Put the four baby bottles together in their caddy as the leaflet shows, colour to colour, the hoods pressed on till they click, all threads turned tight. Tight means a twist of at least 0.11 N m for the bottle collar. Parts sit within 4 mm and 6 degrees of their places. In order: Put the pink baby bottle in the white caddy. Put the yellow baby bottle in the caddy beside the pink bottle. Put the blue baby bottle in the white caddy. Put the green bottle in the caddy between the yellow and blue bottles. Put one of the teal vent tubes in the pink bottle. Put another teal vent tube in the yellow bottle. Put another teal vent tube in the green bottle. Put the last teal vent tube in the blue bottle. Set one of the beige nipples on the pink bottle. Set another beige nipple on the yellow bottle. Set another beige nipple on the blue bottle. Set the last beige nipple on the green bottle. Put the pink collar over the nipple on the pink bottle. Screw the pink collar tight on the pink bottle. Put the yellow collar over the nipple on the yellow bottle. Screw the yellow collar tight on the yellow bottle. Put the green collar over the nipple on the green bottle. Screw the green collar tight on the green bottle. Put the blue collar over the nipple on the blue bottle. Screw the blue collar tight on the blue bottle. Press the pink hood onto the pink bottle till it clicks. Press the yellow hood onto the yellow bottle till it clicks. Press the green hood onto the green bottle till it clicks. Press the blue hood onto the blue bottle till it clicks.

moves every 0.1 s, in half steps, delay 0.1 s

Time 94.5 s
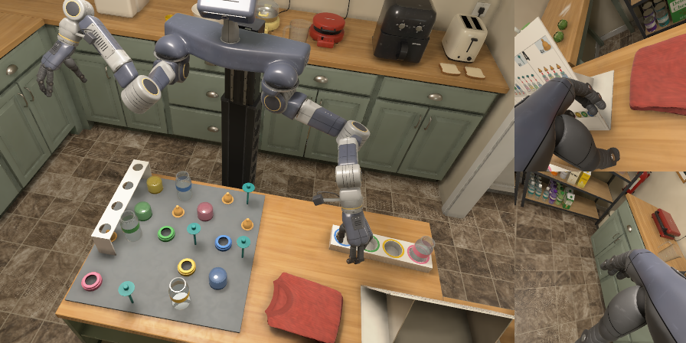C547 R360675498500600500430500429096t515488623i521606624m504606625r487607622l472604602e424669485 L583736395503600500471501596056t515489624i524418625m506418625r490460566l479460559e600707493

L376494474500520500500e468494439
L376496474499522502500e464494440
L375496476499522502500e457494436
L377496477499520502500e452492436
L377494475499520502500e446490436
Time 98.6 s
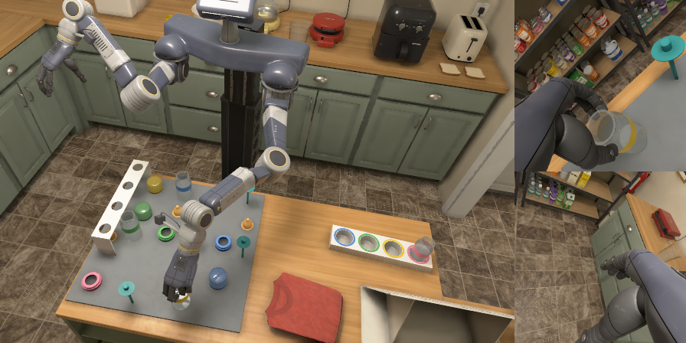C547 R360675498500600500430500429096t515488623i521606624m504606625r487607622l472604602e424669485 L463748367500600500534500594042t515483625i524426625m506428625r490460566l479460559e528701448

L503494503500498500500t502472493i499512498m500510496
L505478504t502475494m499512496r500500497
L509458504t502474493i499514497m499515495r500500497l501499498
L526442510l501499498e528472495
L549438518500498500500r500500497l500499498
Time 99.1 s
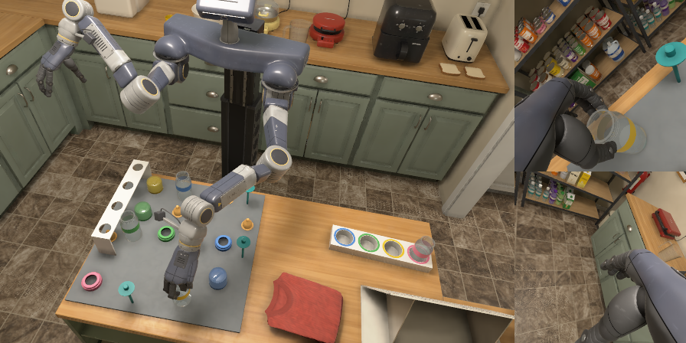C547 R360675498500600500430500429096t515488623i521606624m504606625r487607622l472604602e424669485 L464741367500600500533500594038t515480624i524427625m506427625r490460561l479460555e529699447

L579446525
L602462531500498500500i498513497r500499497l500500498
L617478533500496500500
L620488535r500499498l500499498e605514530
L621494538502498501500e603516540
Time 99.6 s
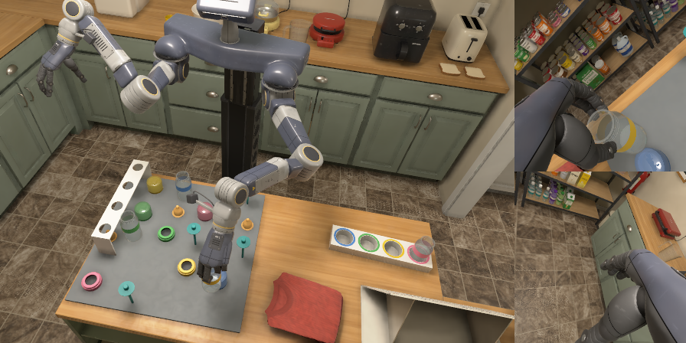C547 R360675498500600500430500429096t515488623i521606624m504606625r487607622l472604602e424669485 L489731374500600499531501595037t515480624i524428625m506428625r490459558l479459553e553698450

L621500538502496501500e595520548
L621500538r500499499l500500499e586520552
L621500538503498499500e576518555
L619500537503496499500e573516562
L619498537r499498499e565518565
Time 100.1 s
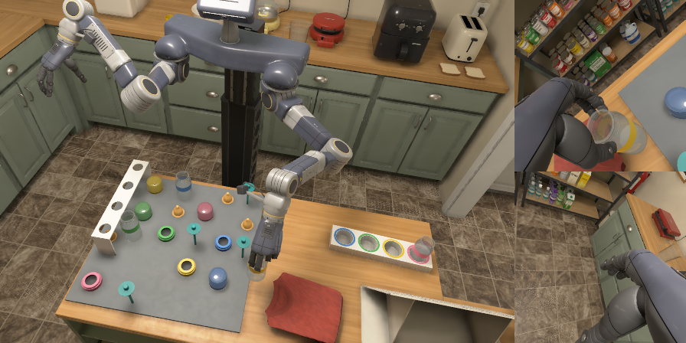C547 R360675498500600500430500429096t515488623i521606624m504606625r487607622l472604602e424669485 L523731384500600499528501596037t515480624i524428625m506428625r490458556l478458551e579703464

L619498537500496500500e558516566
L619500537e551516567
L619498537500496500500e544512566
L619498537e537510563
L618498536503496499500e530510560
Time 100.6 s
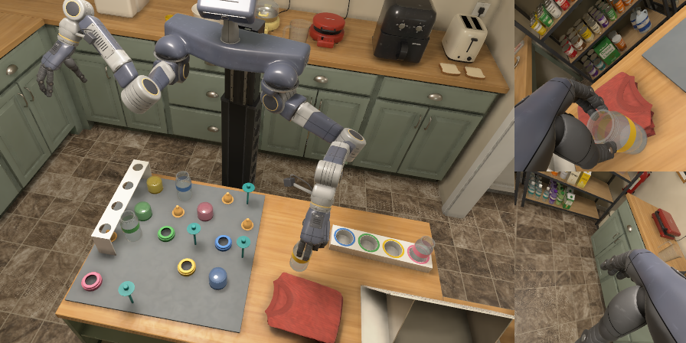C547 R360675498500600500430500429096t515488623i521606624m504606625r487607622l472604602e424669485 L556731394500600499524501597037t515480624i524428625m506428625r490457555l478458551e595708483

L618498536e525504555
L619500537500496500500e521504551
L619498537500496500500e516504547
L618498536e513498539
L618498536501496498500e512494532
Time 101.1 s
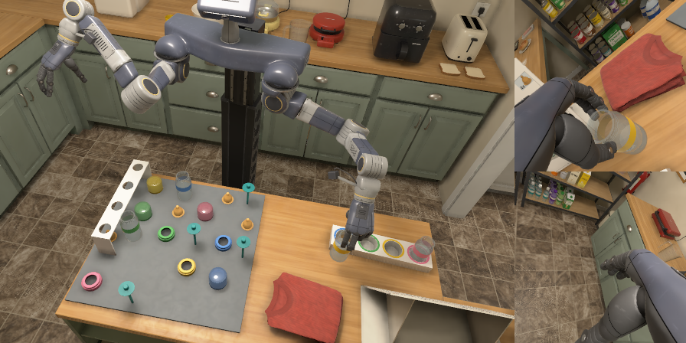C547 R360675498500600500430500429096t515488623i521606624m504606625r487607622l472604602e424669485 L590731404499600500521500598037t515480624i524428625m506428625r490457555l478458551e602710499

L619498537e510492526
L618498536500496500500e508488521
L618500536e507482514
L615504537
L603512534501498498500
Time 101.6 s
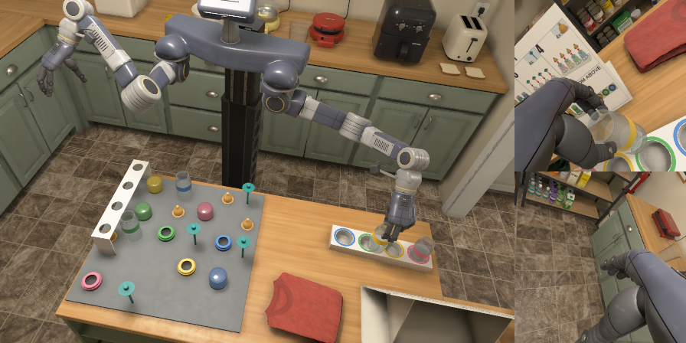C547 R360675498500600500430500429096t515488623i521606624m504606625r487607622l472604602e424669485 L623731413499600500518500598037t515480624i524428625m506428625r490457555l478458551e605707506

L584518527501496498500
L553522518
L524524509
L506514505
hold
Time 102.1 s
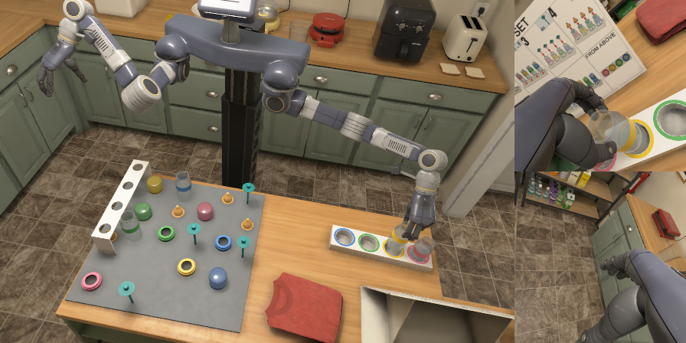C547 R360675498500600500430500429096t515488623i521606624m504606625r487607622l472604602e424669485 L640737418500600500517500599037t515480624i524428625m506428625r490457555l478458551e605705504

L497498503498500499500
hold
L499498502
hold
L499498502
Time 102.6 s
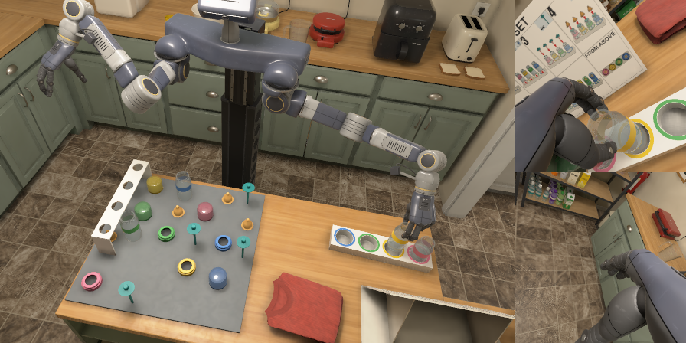C547 R360675498500600500430500429096t515488623i521606624m504606625r487607622l472604602e424669485 L640738418500600500517500599037t515480624i524428625m506428625r490457555l478458551e605705505

L496512500499500497500
L494526499500500496500
L497538503500500496500
L498542504
L498534504e498512505
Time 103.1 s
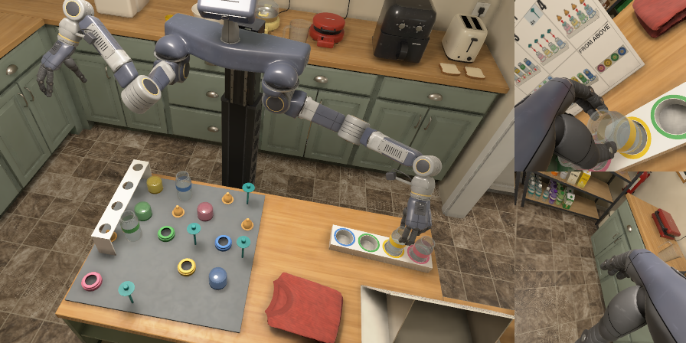C547 R360675498500600500430500429096t515488623i521606624m504606625r487607622l472604602e424669485 L639745418503600500517500599037t515480624i524428625m506428625r490457555l478458551e604709505

L498522504
hold
L497502503
hold
hold
